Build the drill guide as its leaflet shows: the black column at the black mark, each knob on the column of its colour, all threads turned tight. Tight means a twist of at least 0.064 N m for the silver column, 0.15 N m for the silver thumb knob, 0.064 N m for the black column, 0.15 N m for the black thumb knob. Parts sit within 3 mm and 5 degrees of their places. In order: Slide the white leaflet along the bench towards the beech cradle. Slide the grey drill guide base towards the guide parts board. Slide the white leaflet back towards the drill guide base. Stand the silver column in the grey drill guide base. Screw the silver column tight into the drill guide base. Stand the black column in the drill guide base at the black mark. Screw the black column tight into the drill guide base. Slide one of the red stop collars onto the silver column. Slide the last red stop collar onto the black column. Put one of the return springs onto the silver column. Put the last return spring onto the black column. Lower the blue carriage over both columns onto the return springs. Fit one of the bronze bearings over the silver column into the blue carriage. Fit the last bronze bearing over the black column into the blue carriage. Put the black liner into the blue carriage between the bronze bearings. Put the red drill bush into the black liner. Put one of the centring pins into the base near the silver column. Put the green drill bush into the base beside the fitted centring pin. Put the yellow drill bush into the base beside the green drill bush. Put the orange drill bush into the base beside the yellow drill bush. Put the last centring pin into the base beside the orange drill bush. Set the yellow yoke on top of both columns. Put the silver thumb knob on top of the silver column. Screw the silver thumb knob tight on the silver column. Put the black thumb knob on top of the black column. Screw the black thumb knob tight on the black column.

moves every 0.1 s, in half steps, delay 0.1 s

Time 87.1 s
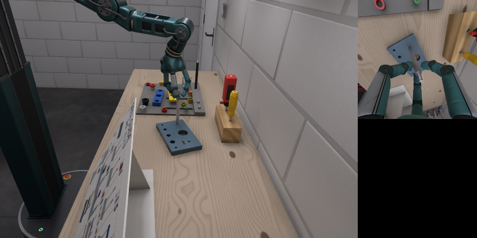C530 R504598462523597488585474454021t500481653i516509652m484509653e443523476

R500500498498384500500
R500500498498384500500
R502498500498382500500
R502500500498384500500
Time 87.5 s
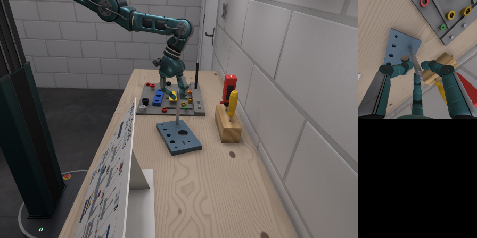C530 R504597462524597510590474536021t500481653i516509652m484509653e442524477

R504502499500384500500
R504500499500384500500
R504500499498384500500
R504500499498382500500
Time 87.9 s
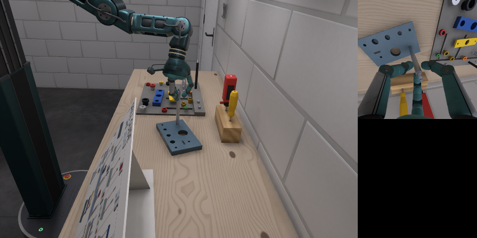C530 R504597462508597525530474592021t500481653i516509652m484509653e441527478

R504500501500382500500
R502500501500384498500
R502500501500386498500
R502500501500392498500
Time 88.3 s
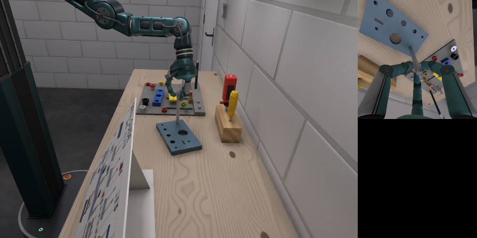C530 R504598463484597520440474576021t500481653i516509652m484509653e438532479

R502500500500432500500
R500502500500474500500
hold
hold
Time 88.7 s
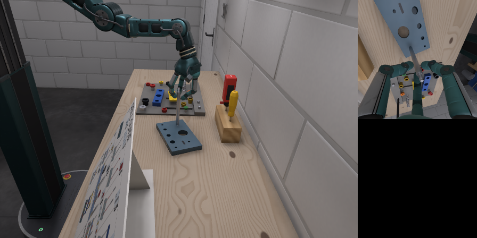C530 R504598462477597511414475545021t500481653i516509652m484509653e438532478

Rt500504500i498499500m503498500
Rt500506500i496498500m505497500
Rt500506500
Rt500506500i496498500m505497500
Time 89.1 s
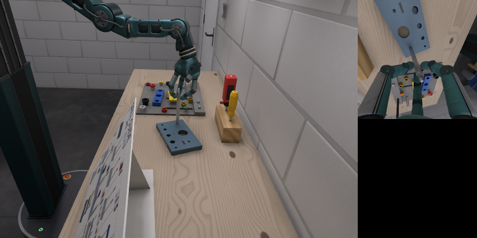C530 R504598462477597512415475545014t500485653i514508652m487508653e438532478

Ri496497500m501499499
Rt500504498i496498498m506497497
Rt500510494i488493493m513492492
Rt500515491i482490488m520489487
R500500500500508500500t500512493i486492491m516491490
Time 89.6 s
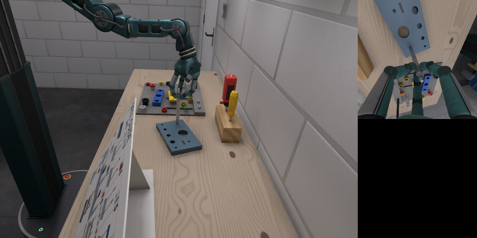C530 R504598462477597512415475545009t500488653i512507652m489507653e438532478

R498498499500550500500t500511494m515491491
R495498497500594500500
R495498497500614500500t500512494i486492491m516491490
R496498499500618500500t500513493i484491490m518490489
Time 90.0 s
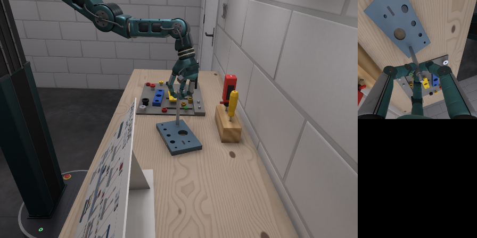C530 R504598462485597521444474579009t500488652i511507652m489506652e438532479

R496498501500618500500t500515492i482490488m520489487
R496498501500618500500t500516491i481489487m520488486
R497498503500618502500
R497498503500618502500
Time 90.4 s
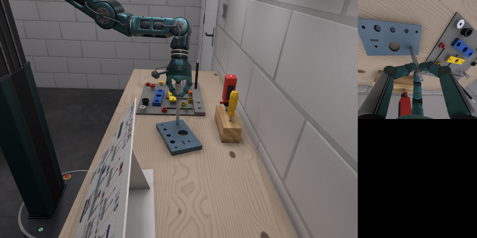C530 R504598462507597525526474593008t500489652i511507652m489506652e441528478

R499498504500618500500
R499498504500618500500
R501498506502618500500
R501498506502618500500
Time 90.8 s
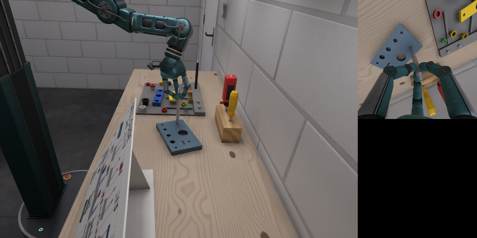C530 R503598462522597512584475548008t500489652i511507652m489506652e442525478

R503498503502618500500
R505498503502618500500
R505498503501618498500
R507498503501618498500
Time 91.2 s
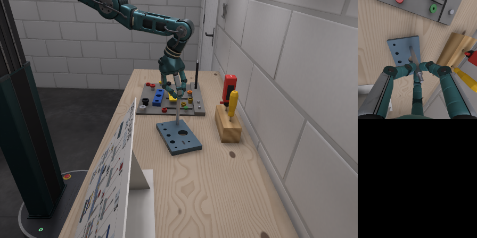C530 R503598463522597488587475457008t500489652i511506652m489506652e443522477

R506498501501620498500
R508498500501618496500
R508498498501618496500
R507498496501620496500
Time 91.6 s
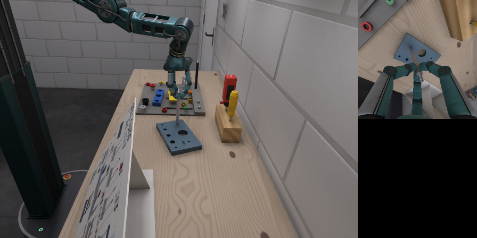C530 R503598463505597474522474406008t500489652i511506652m489506652e441526476

R507498496501620496500
R507498494500620498500
R505498495500620498500
R504498493499620496500
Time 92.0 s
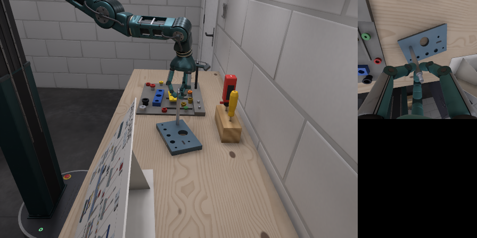C530 R504598463482596480440473424008t500488652i511506652m489506652e439530477

R503498493499618496500
R501498494497610497500
R501498496498570499500
R501498498500524498500
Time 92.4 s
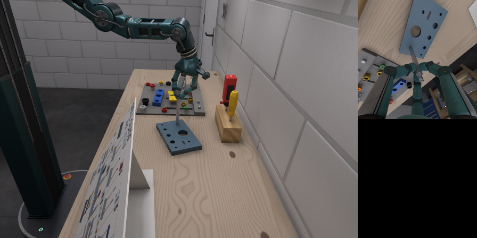C530 R504598463474597497404474486008t500488652i511506652m489506652e438532478

hold
R500498498498500499500t500513493i484491489m517490489
Rt500511495i487493492m514492492
Rt500511494i486492491m515491491
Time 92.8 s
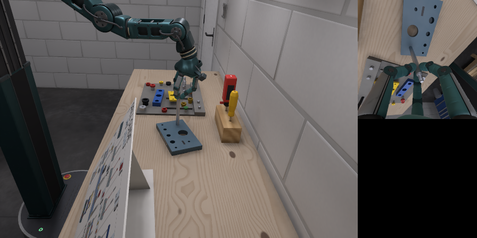C530 R504598463475597499403475497008t500489652i511506652m489506652e438533478

Rt500509495i488493493m512493493
R500498498500498500500t500503499i496498498m504497498
R500498498500494500500t500499500i501500500m499500500
R500498498500490500500t500499500
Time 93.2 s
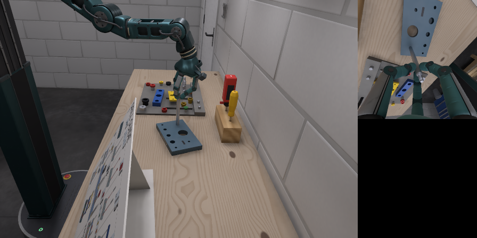C530 R504598463475597498403475495011t500487653i512507652m488507653e437533478

R500500500500482500500t500498500i501501500m499501500
R498500500500446502500t500498499i502501499m499501499
R497500503500406502500t500496499i503502499m497502499
R499500504500386500500i502501500
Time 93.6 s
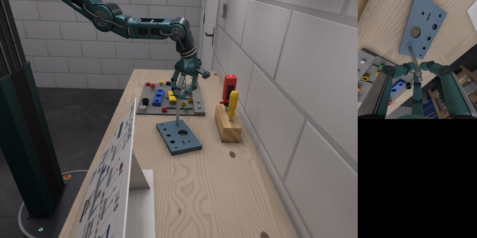C530 R504598463477597488413474458016t500484652i514508651m486508652e438532477

R497500505500382500500t500498500
R497500503500384500500
R496500501500384500500t500499501i501500501
R498498499500384500500
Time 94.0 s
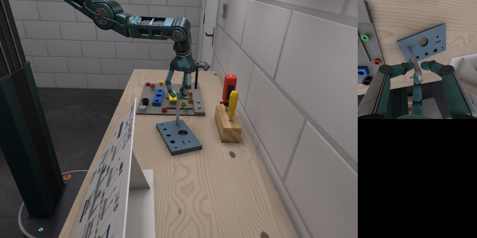C530 R504598463492596475467474409020t500482652i515509652m484509652e439530477

R496500499500384502500
R496500499500384502500
R496498499500384500500
R496498499500382500500
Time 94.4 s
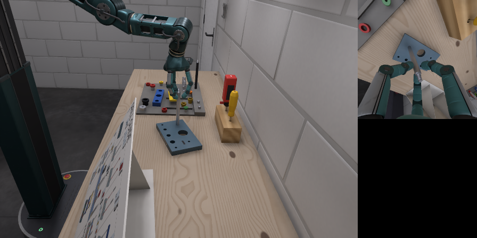C530 R504598462516596479557473423021t500481653i516509653m484509652e441526476

R498500499500384500500
R500500498499384502500
R500500498499384502500
R501498498500382500500
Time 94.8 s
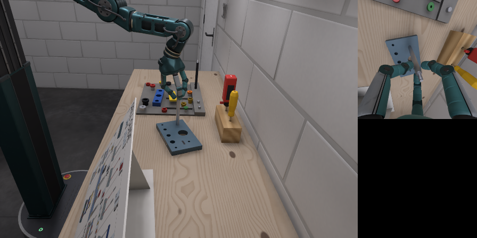C530 R504598462526596499596474495021t500481653i516509653m484509652e443523477

R500500498500384500500
R500500498498384500500
R502500500498384500500
R504500499500384500500
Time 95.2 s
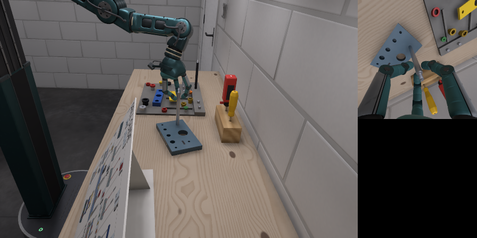C530 R504598462520596517573474563021t500481653i516509653m484509652e442525477

R504500499500384500500
R504500499500384500500
R504500501500382498500
R504500501500384498500
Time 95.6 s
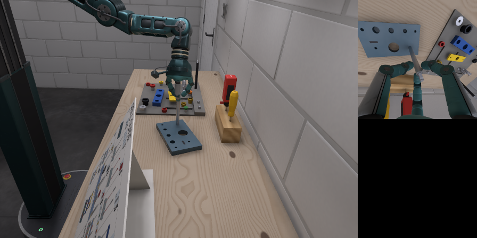C530 R504598462499596527499473596021t500481653i516509653m484509652e441527478

R502500501500384498500
R503500503500384500500
R502502501498392500500
R504500499500432498500
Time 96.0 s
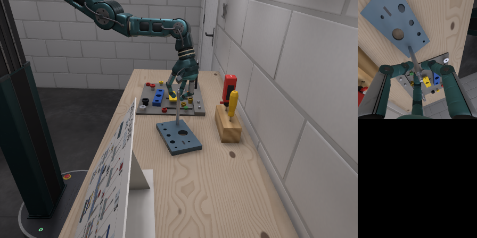C530 R504598463479596517426473561021t500481653i516509653m484509652e439530478

R500500500500476498500
hold
hold
Rt500503500i497498500m502499501
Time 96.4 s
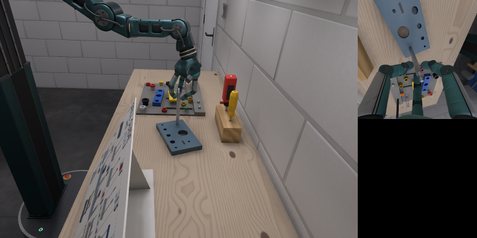C530 R504598462477597512415474545021t500481653i516509653m484509652e438531478

Rt500505500i495497500m504498501
Rt500505500m504498500
Rt500505500i495497500m505497500
Rt500505500i499499500m505497500
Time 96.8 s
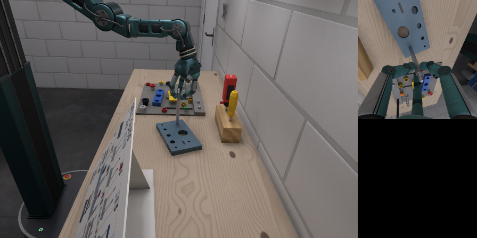C530 R504598462477597512415474545013t500486653i513507653m487508653e438532478

R500500500t500503499i496497498m504498498
Rt500508495i488493492m512493492
Rt500511493i483490490m515491490
R500500500500508500500i485491491
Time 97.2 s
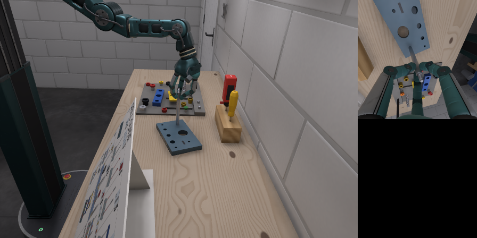C530 R504598462477597512415474546009t500488652i511506652m488507652e438532478

R498500499502548500500
R497498497502592500500
R497500497500614500500t500511494i485491490m515491490
R496500499499618502500t500513493i483490489m517490489
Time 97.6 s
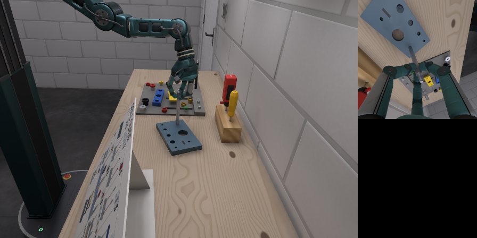C530 R504598462485596522444473578009t500488652i511506652m488507652e438531478

R496498501500618500500t500514492i481489487m519489487
R496498501500618500500t500515492i480488487m520489487
R499498502500618500500
R499498502500618502500
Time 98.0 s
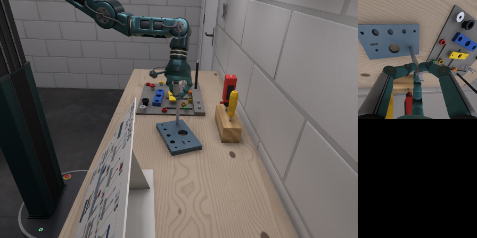C530 R503598462510596524536474590008t500488652i511506652m489506652e440528478

R499498504500618502500
R501498504500618500500
R501498504502618500500
R503498503502618500500
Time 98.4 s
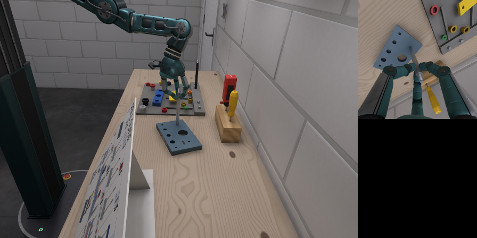C530 R503598462524597510588474539008t500488652i511506652m489506652e442525478

R503498503502618500500
R505498503502618500500
R505498503501618498500
R506498501501620498500
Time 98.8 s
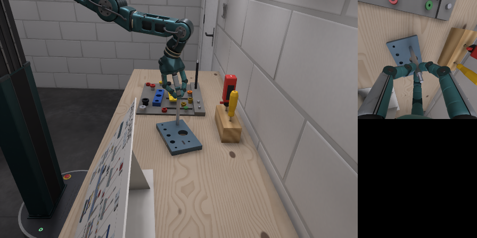C530 R503598463522596485581474448008t500488652i511506652m489506652e442524477

R506498501501620498500
R508498498501618498500
R508498498501620498500
R507498496501620498500
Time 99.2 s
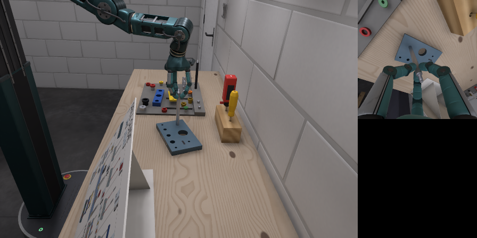C530 R504598463505596474522473406008t500488652i511506652m489506652e441526477

R507498496501620496500
R505498495499620496500
R505498495500620498500
R503500493500618498500
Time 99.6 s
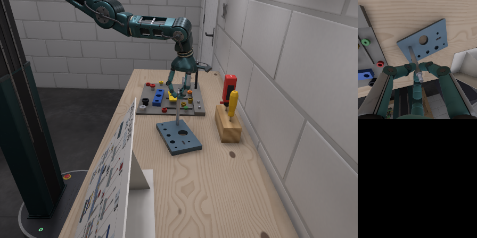C530 R504598463483596479440473424008t500488652i511506652m489506652e440529477

R503498493500618498500
R501498494498612499500
R501498496497570497500
R501498498497524497500
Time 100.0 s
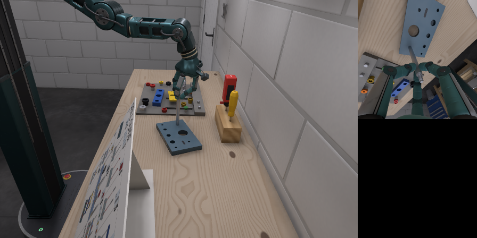C530 R504598463473596498404473492008t500488652i511506652m489506652e439530477

hold
R500498500500500500500
Rt500511495i485491491m515491491
R500498498500496500500t500504498i495497497m505497497
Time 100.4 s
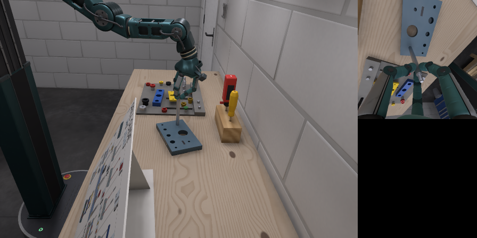C530 R504598463474596499404474497008t500488652i511506652m489507652e438531478

R500498500500494500500t500499500i501500500m499500500
R500500500500492500500t500499500
R500500500500482500500t500498500i501501500m499501500
R498500500500446500500t500498499i502501499m498501499
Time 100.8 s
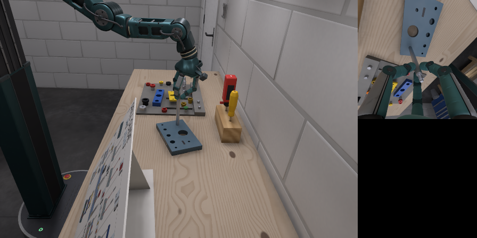C530 R504598463474597497404474489013t500486652i513507653m487508653e438531478

R499500502500408500500t500496499i503502499m497502499
R499500502500390500500
R499500502500388500500t500498500
R497500503500388500500t500499501i501501501
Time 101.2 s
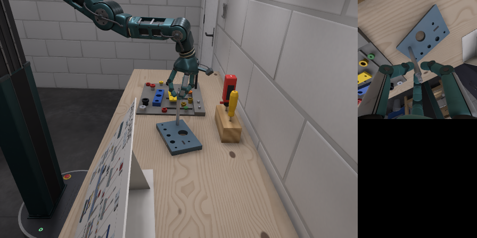C530 R504598463483596479438473426019t500482651i515509652m484509652e439530477

R497498503500388500500m500500501
R496500501500388502500t500499501
R496500499500388502500
R496500499500388502500
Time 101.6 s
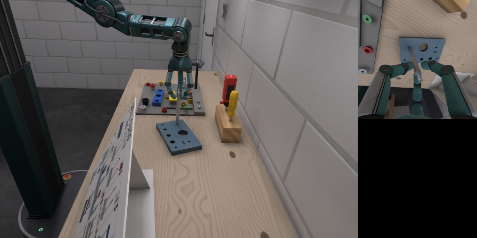C530 R504598463501596473504473404021t500482652i516509653m484509653e440528477

R496500499502396501500
R498498500502434500500
R500498500500476500500
hold
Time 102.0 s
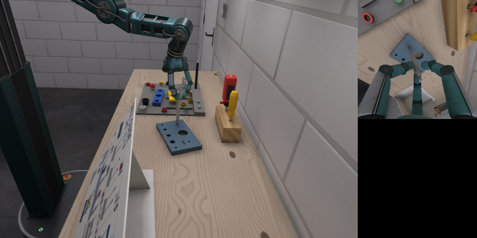C530 R504598463516597480558474423021t500481653i516509653m484509653e442525476

R500498502
hold
hold
Rt500503500i497498500m503498500
Rt500505500i495497500m505497500
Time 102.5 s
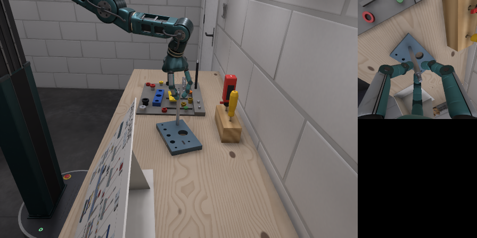C530 R504598463516597479558474423020t500481653i516509653m484509653e442525476

Rt500505500
Rt500505500i495497500m505497500
Rt500500499i495497500
Rt500504498i495497497m505497497
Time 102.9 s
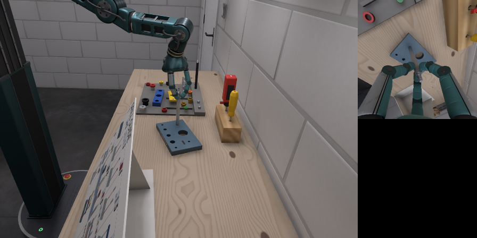C530 R504598463516597479558474423011t500485653i511507653m488507654e442525476

Rt500512494i487492491m514492491
Rt500519490i479488484m522487484
R500500500500508500500t500520489i477486483m524486483
R502498500500548500500m524486483
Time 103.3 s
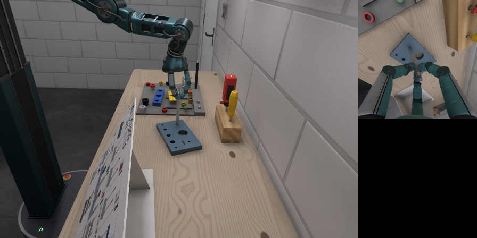C530 R504598463515597479556474422008t500487652i510506652m489506652e442525476

R504498499500592498500
R506498499500612498500
R506498499500616500500
R506498499500618500500
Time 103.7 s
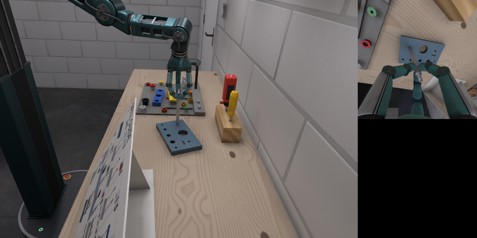C530 R504598463496596474487474404008t500487652i510506652m490506652e441527476

R505498497500616498500
R505498497500616498500
R503498497500616498500
R502500500500618500500i480488485m525485482
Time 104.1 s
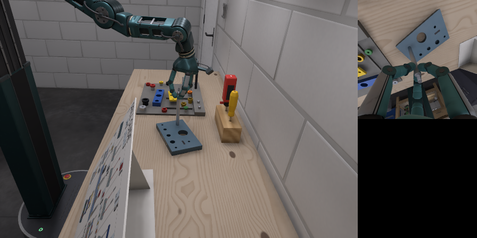C530 R504598462478597486418474448008t500487652i508505651m488507653e439530477

R502500500498610500500
R503498503498570499500i482490487m526484481
Ri485491489m526483480
R506500509500504500500i486492490m526483480
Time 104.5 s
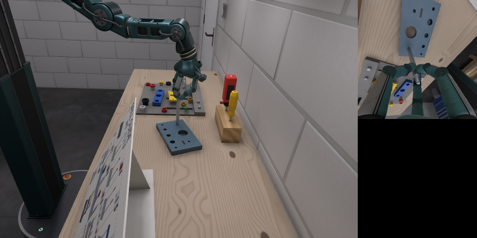C530 R503598461474597499403474496006t500487652i505503650m487507654e438532477

R507500511m526483480
R507500511500500500500m526483480
Rt499518490i486493491m526482480
Rt499518490i486493491m526482480
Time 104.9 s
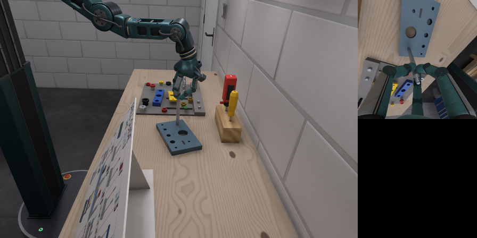C530 R503598461474597499403474496006t500487652i505503650m487507654e438532477

R503502503t499518490i486493491m526482479
Rt499518490i486493491m526481479
Rt499518490i487494491m526481479
Rt499518490i487494492m526481479
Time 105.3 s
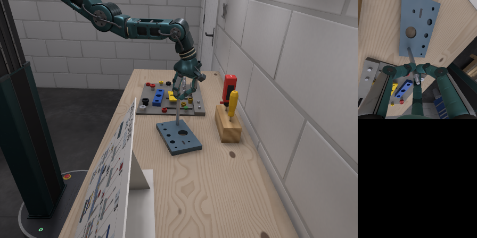C530 R503598461474597499403474496005t500487652i505503650m487507654e438532477

Rt499516492i489495493m523483483
R506500507t500507497i495498497m510492494
R507500511t500499500i501500500m499500500
R507500511
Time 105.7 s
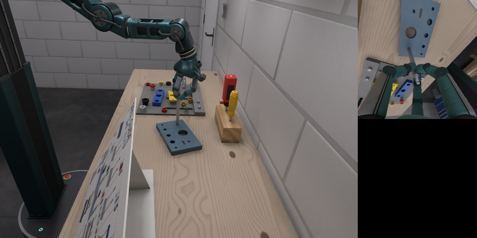C530 R504598461474597499403474496008t500487652i506503650m486508654e438532477

R507500511t500498500i501501500m499501500
R502500510t500497500i500500499m500500499
Rt500495500i502501499m497502499
Ri506503499m497502498
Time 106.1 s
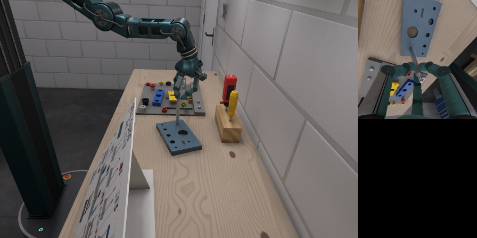C530 R505598462475597499403475497015t500483652i511506652m484509654e438531478

Ri507504499m498501498
Ri507504500m500500499
Rt500499500i503502501
R498490499
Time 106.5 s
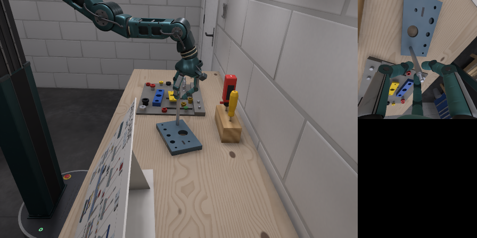C530 R505598463474597499403474496024t500481652i518510651m482510652e438531478

R498476499
R500458498
R500444500
R500446502
